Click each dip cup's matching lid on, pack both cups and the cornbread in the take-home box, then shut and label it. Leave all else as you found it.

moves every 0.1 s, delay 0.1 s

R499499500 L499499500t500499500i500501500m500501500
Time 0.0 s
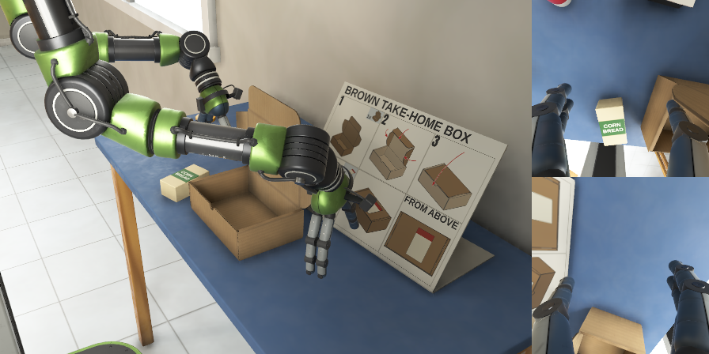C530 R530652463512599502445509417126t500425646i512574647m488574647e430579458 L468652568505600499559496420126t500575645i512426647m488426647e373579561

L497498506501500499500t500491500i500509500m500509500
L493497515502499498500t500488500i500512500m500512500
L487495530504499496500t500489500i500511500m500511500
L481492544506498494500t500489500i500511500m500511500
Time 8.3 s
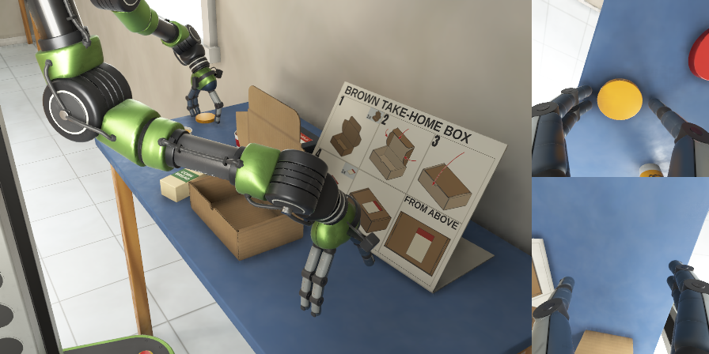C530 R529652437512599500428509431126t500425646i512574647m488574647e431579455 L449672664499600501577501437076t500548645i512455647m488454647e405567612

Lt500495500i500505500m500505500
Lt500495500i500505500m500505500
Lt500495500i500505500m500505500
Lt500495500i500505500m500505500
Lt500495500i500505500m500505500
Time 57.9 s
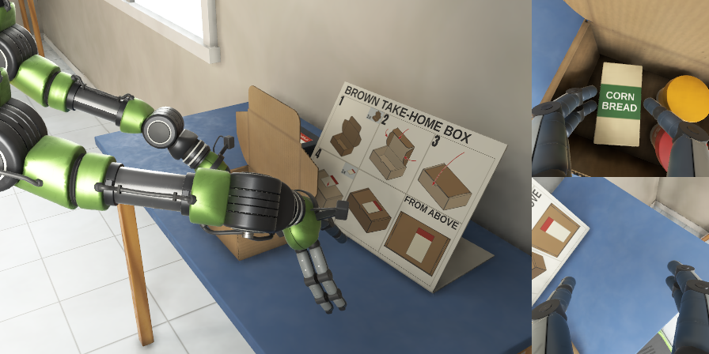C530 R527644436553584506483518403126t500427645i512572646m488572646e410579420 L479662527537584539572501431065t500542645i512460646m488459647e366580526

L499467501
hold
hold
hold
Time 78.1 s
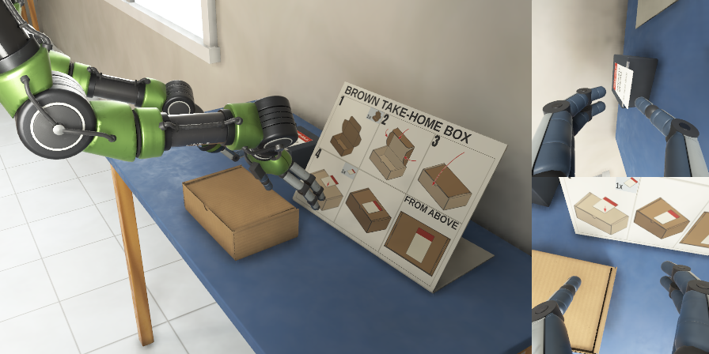C530 R512645497540584535579488440112t500435646i512563647m488564647e426575434 L490650574582531548474595484040t500529645i512472647m488472646e373580529

R508497485505482493500
R505498489504486495500
R503498493
hold
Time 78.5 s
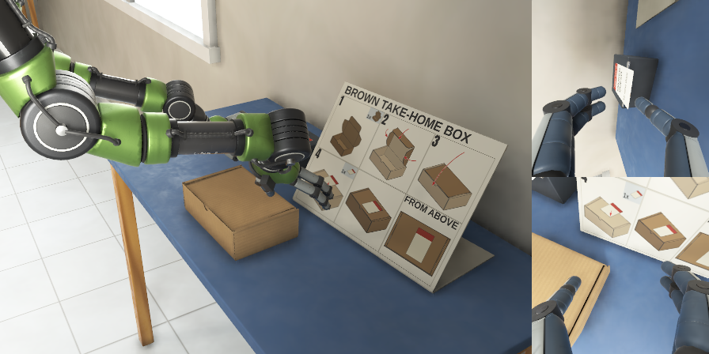C530 R514644494539580546587485453112t500435646i512563647m488564647e429574432 L490650574582531548473595484040t500529645i512472647m488472646e373580529

R500499498501498499500
hold
hold
hold
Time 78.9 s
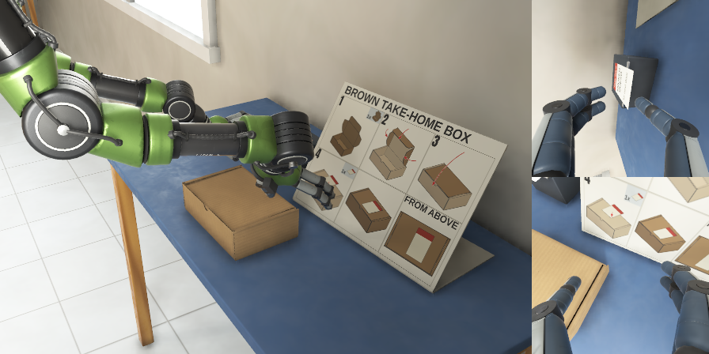C530 R514644493538579548588485455112t500435646i512563647m488564647e429574432 L490650573582531548473595484040t500529645i512472647m488472646e373580529

L502506502t500496500i500504500m500503500
L507513504500499500500t500495500i500505500m500504500
L514518508i500505500m500504500
L520518511500498500500t500495500i500505500m500504500
L521514513t500495500i500505500m500504500
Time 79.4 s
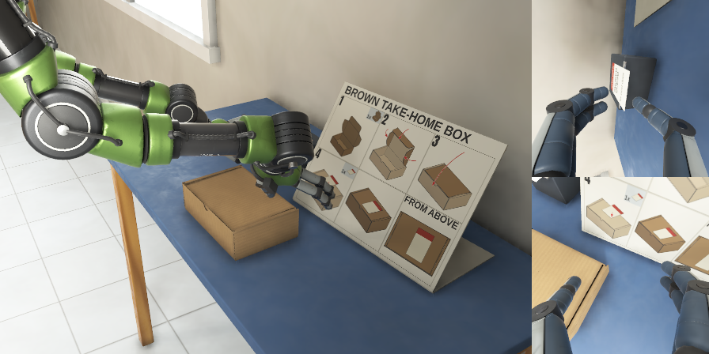C530 R514644493538579548588485455112t500435646i512563647m488564647e429574432 L493654575582531549474595484032t500525645i512477647m488476646e379579531

L520509512i500505500m500504500
L513504508t500495500i500505500m500504500
Lt500495500i500505500m500504500
Li500505500m500504500
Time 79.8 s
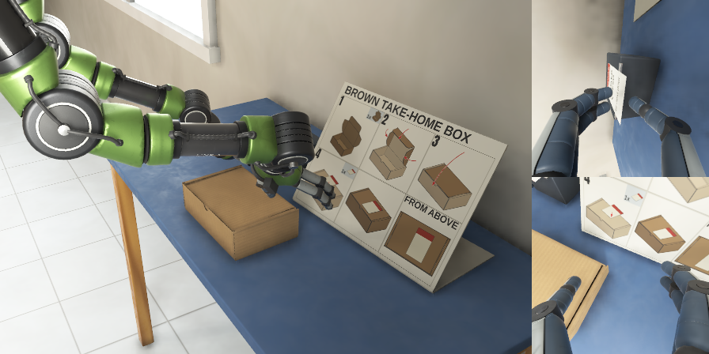C530 R514644493538579548588485455112t500435646i512563647m488564647e429574432 L499657579581531550474595484021t500519645i512482647m488480646e387577533

Lt500495500i500505500m500504500
Lt500495500i500505500m500504500
Li500505500m500504500
Lt500495500i500506500m500504500
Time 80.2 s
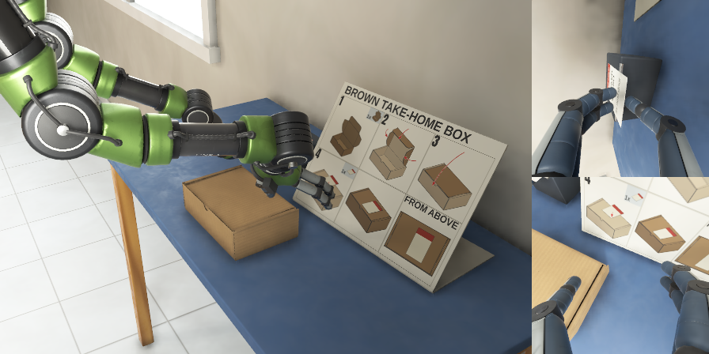C530 R514644493538579548588485455112t500435646i512563647m488564647e429574432 L499657579581531550474595484010t500513645i512488647m488485646e388577533

Lt500495500i500506500m500504500
Lt500495500i500506499m500504500
Lt500495500m500504500
Lt500501500i500501499m500504500
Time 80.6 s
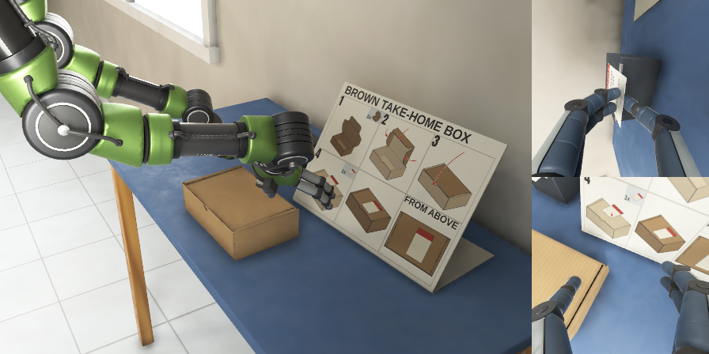C530 R514644493538579548588485455112t500435646i512563647m488564647e429574432 L499657579581531550474595484001t500509646i512493647m488489646e388577533

Lm500504500
Lm500504500
Lt500497499m500499500
Lt500493498i500503499m500501499
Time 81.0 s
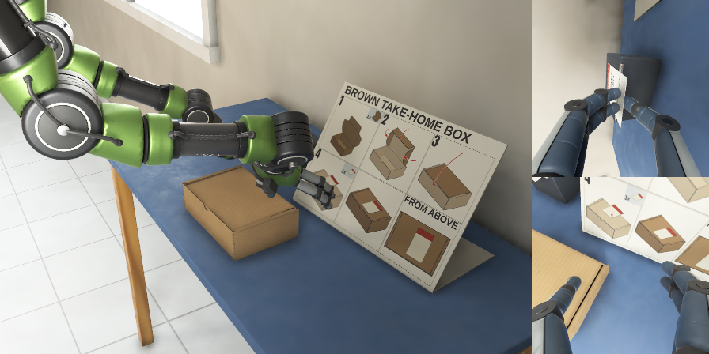C530 R514644493538579548588485455112t500435646i512563647m488564647e429574432 L499657579581531550474595484000t500510646i512493647m488493647e388577533

Lt500490496i500506498m500504498
Lt500491496i500507497m500506497
Li500508497m500507497
L499494500
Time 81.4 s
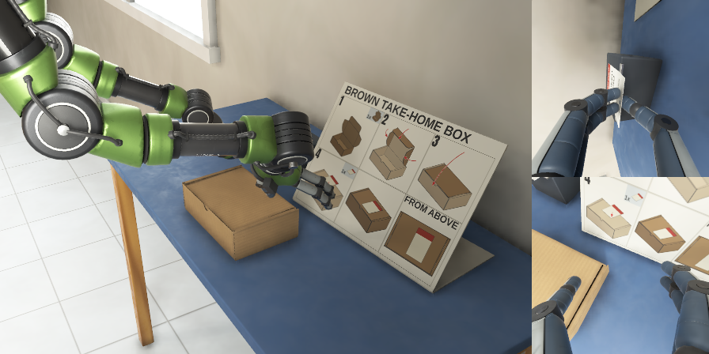C530 R514644493538579548588485455112t500435646i512563647m488564647e429574432 L499657579581531550474595484000t500507645i512493647m488492646e388577533

L498483499
L497468498
L496454497m500505498
L495445491
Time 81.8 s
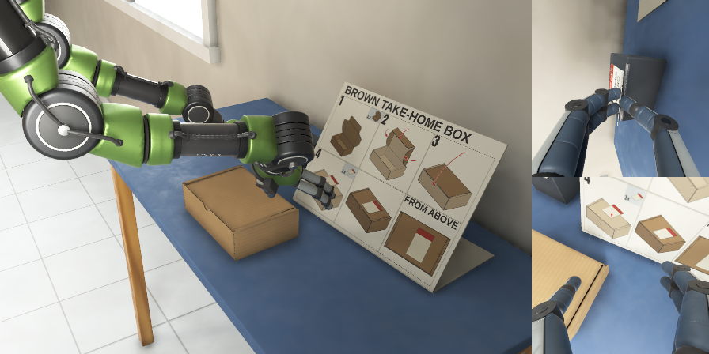C530 R514644493538579548588485455112t500435646i512563647m488564647e429574432 L499652579581531550474595484000t500507645i512494646m488493646e383578532

L492444480500500501500
L488451464499499502500
L485462448498499503500
L482473436498499503500
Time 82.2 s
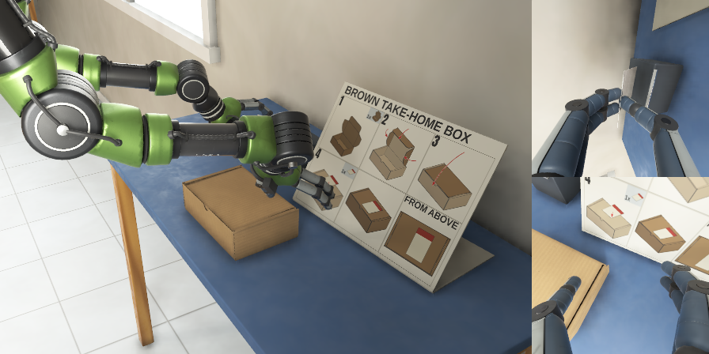C530 R514644493538579548588485455112t500435646i512563647m488564647e429574432 L496636572580533550472594483000t500507645i512494646m488493646e373580528

L480482429498499504500
L479488426498499504500
L479494425498499504500
L478498424497499504500
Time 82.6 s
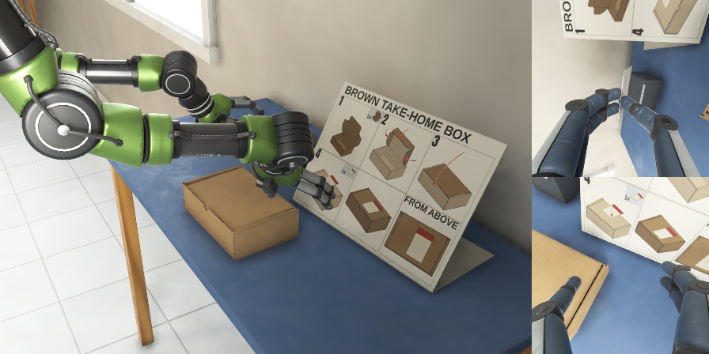C530 R514644493538579548588485455112t500435646i512563647m488564647e429574432 L491630551578538550468593480000t500507645i512494646m488493646e366580526

L479502425497500504500
L478507425497500504500
L479511427497500504500
L480513435497500504500
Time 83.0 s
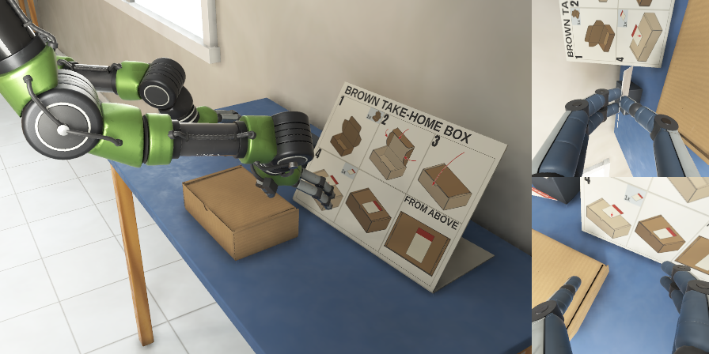C530 R514644493538579548588485455112t500435646i512563647m488564647e429574432 L484631528576542549464591477000t500507645i512494646m488493646e365580526

L484512447497500504500
L488510463
L493506478
L496503490
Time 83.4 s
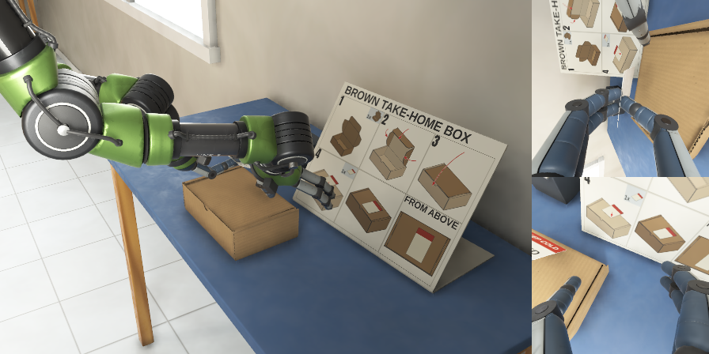C530 R514644493538579548588485455112t500435646i512563647m488564647e429574432 L480634511574546548461589475000t500507645i512494646m488493646e368580525

hold
hold
hold
hold
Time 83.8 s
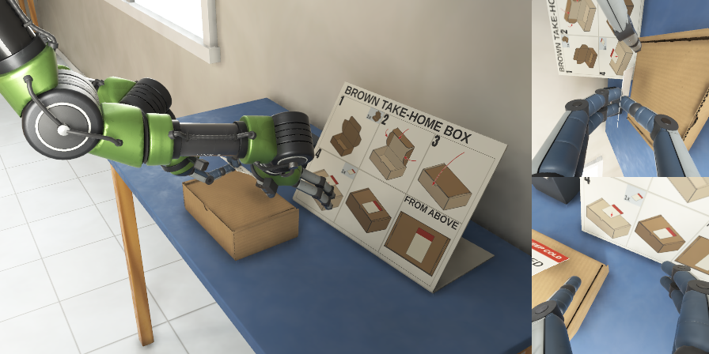C530 R514644493538579548588485455112t500435646i512563647m488564647e429574432 L479635510574547548461588475000t500507645i512494646m488493646e368580525

Lt500494498m500506497
hold
L499499501
hold
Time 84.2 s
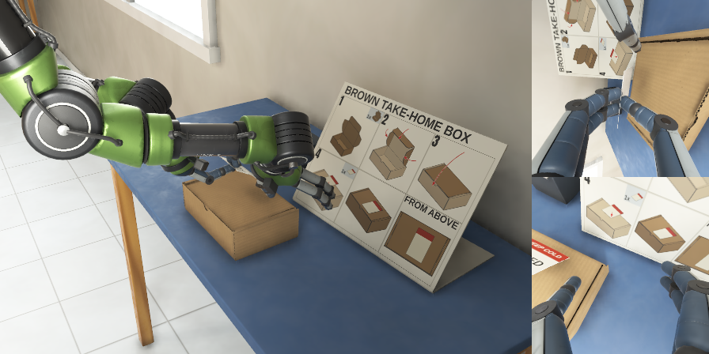C530 R514644493538579548588485455112t500435646i512563647m488564647e429574432 L479635510574547548461588475000t500507645i512494646m488493646e368580525

hold
hold
L497509499499500502500
L496518498498500504500
L494525497496500507500
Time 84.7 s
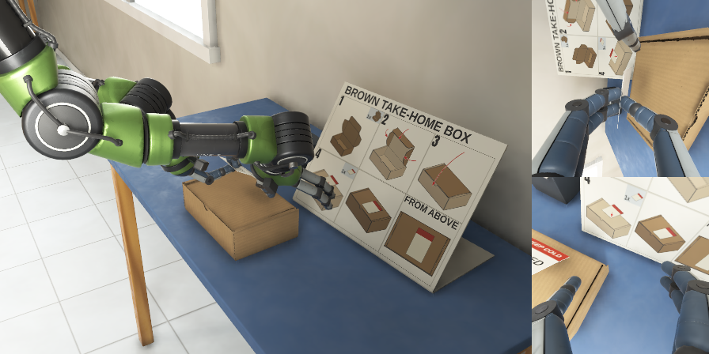C530 R514644493538579548588485455112t500435646i512563647m488564647e429574432 L479637510573548548459588474000t500507645i512494646m488493646e368580524

L494526496494500508500
L494522496493500509500
L495517497494500509500
L496513498494500508500
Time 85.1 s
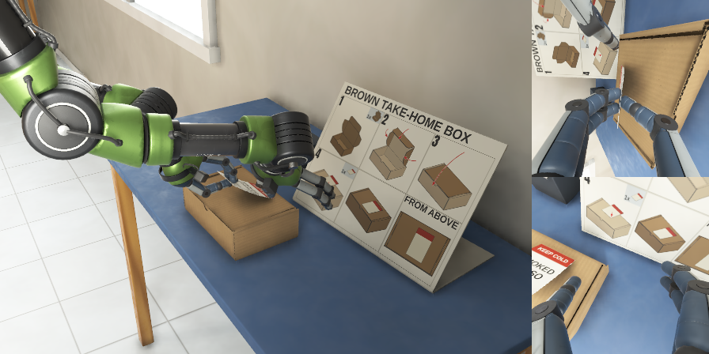C530 R514644493538579548588485455112t500435646i512563647m488564647e429574432 L477645509569557544452582469000t500507645i512494646m488493646e370580524

R498499502 L496511499495500508500
R496501508 L497510499495500508500
R492504517 L497509499495500508500
R487508530499500500500 L498509499495500508500
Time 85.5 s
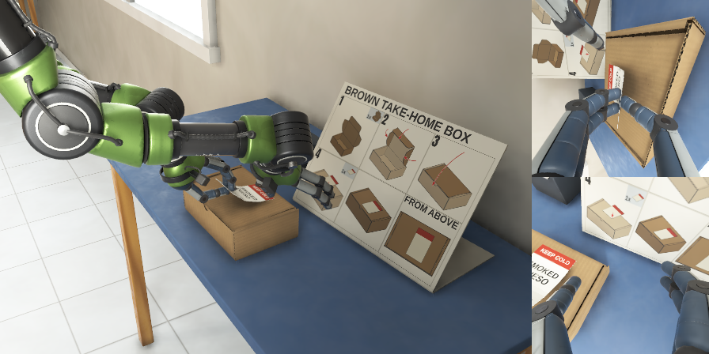C530 R513645495538579548588485455112t500435646i512563647m488564647e429574433 L476648508563565541445576465000t500507645i512494647m488493646e372580523

R483510540 L497509499495500508500
R482512542 L497508499495500507500
R483512537 L498507500495500506500
R488513526 L498505500497500505500
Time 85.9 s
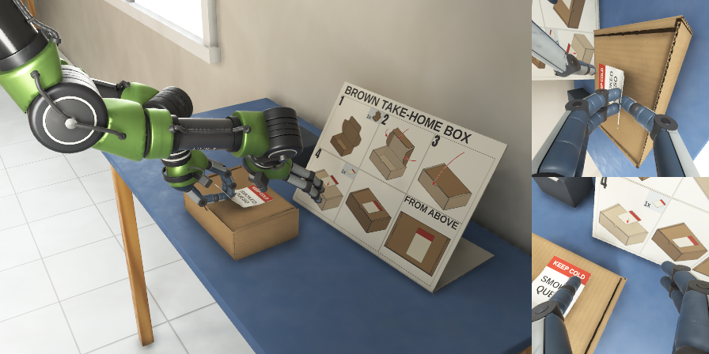C530 R509648507538580547588484455112t500435646i512563647m488564647e429573437 L476651508558572538439569461000t500507645i512494647m488493646e375580523

R492513516
R496514508
R497513503
R498509501
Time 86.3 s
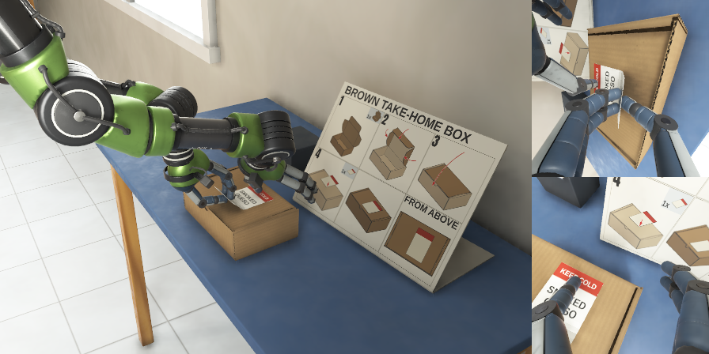C530 R507652511538579547588484455112t500435645i512563647m488564647e431572439 L476652508556574537437567460000t500507645i512494647m488493646e376580522

R498507499
hold
hold
hold
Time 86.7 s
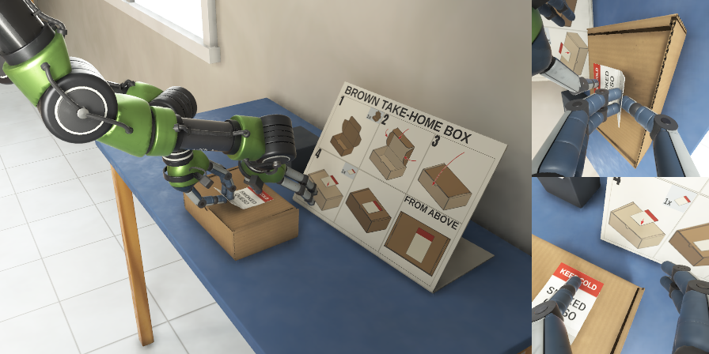C530 R507653511537579548588486454111t500435645i512563647m488564647e432572439 L476652508556574537437567460000t500507645i512494647m488494645e376580522

Lt500495498i500506497m500504498
Lt500498499i500502499m500501499
Lt500501500i500499500m500499500
Lt500502500i500498500m500498500
Lt500504500i500497500m500497500
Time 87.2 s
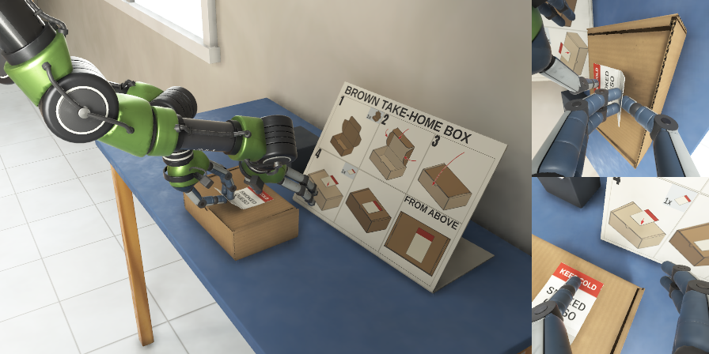C530 R507653511537579548588487455111t500435645i512563647m488564647e432572439 L476652508556574537437567460000t500508645i512493647m488493646e376580522

Lt500505500i500495500m500495500
Lt500508500i500493500m500494501
Lt500507500
Lt500506500
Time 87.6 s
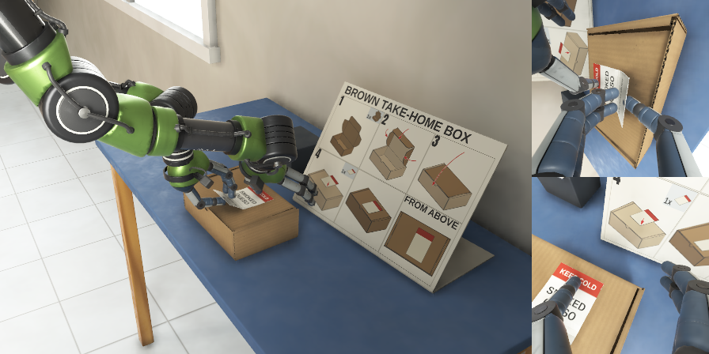C530 R507653511537579548588487455112t500435645i512563647m488564647e432572439 L476652508556574537437567460010t500515646i512487646m488488646e376580522

hold
Lm500499500
hold
Lt500500499
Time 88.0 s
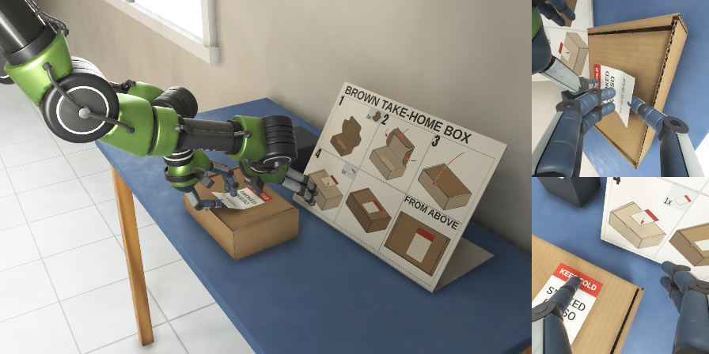C530 R507653511537579548588487455112t500435645i512563647m488564647e432572439 L476652508556574537437567460017t500519646i512485647m488486646e376580522

Lt500499499
Lt500498499
Lt500498500
Rt500499501
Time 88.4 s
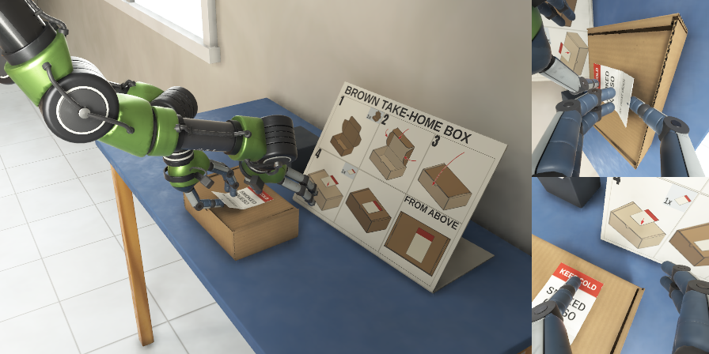C530 R507653511537579548588487455112t500435645i512563647m488564647e432572439 L476652508556574537437567460015t500517645i512485647m488485646e376580522

hold
Lt500499500
hold
R497505500498501498500
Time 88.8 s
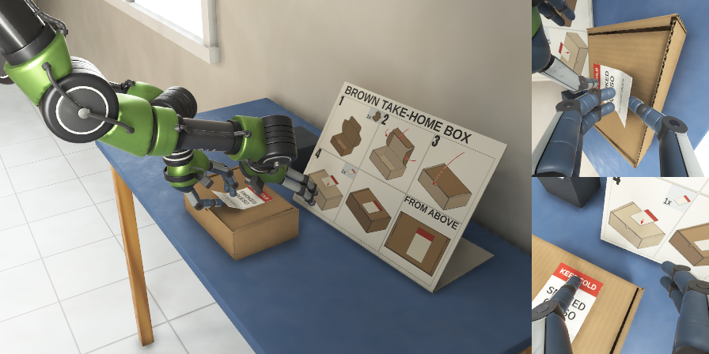C530 R507653511537579548588487455112t500435646i512563647m488564647e432571439 L476652508556574537437567460014t500516645i512485647m488485646e376580522

hold
hold
Lt500499501
Rt500500499
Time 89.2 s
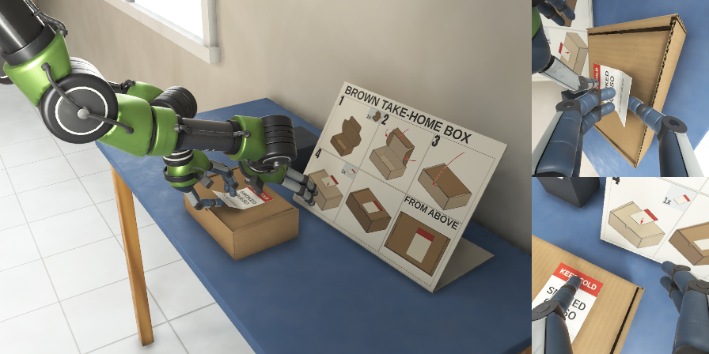C530 R507653511537579548588487454112t500435646i512563647m488564647e432572439 L476652508556574537437567460014t500516645i512485647m488485646e376580522

hold
hold
hold
Rt500499500 L498500500t500501500
L496500498
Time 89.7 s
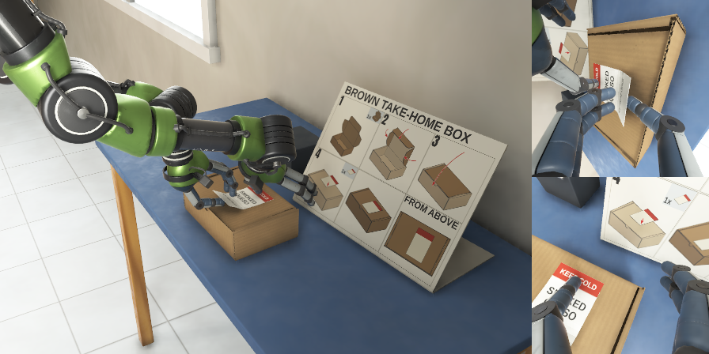C530 R507653511537579548588486454111t500435645i512563647m488564647e432572439 L475652508556574537437567460013t500515646i512485647m488485646e376580522

L494499497
L493499496
R499499500500500500500 L500499501
L501499501t500500499
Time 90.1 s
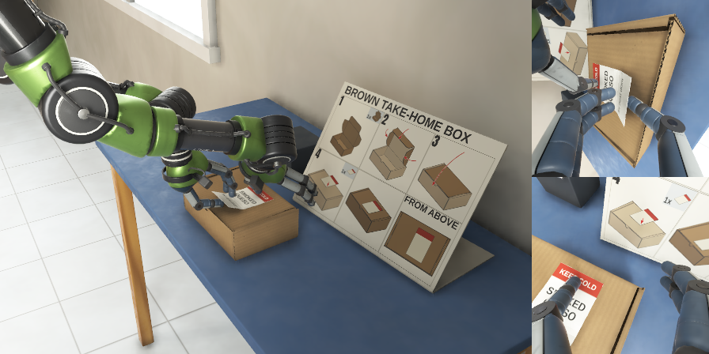C530 R507653511537580548588487454113t500434645i512563647m488564647e432572439 L475652507556574537438567460014t500516646i512485647m488485646e375580522

hold
hold
hold
Rt500501500
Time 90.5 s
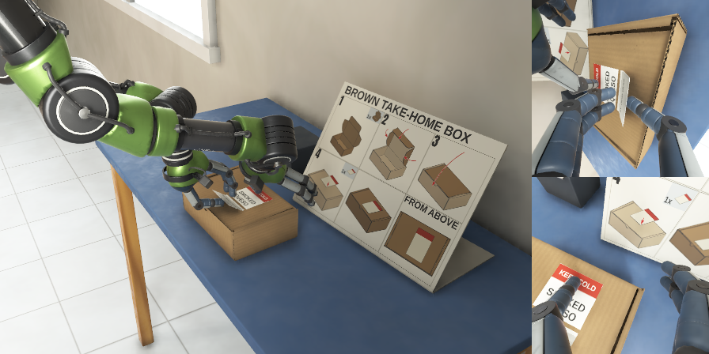C530 R507653511537580548588487454112t500434645i512563647m488564647e432572439 L475652508556574537437567460014t500516645i512485647m488485646e376580522

L498500499
L496499498
L494499497
L492499496
